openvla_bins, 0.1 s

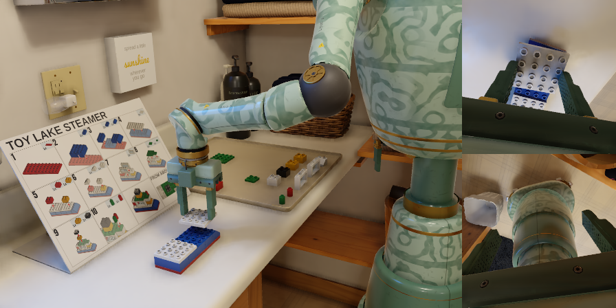R 498 34 1350, 5 94 34, 99 -8 10, 110. L -74 127 999, 5 94 34, 92 9 -38, 56. Base. Camera 522, -5 -94 -34

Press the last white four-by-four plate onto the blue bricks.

128 128 128 128 128 128 255 126 133 121 128 134 129 108 128 128 128
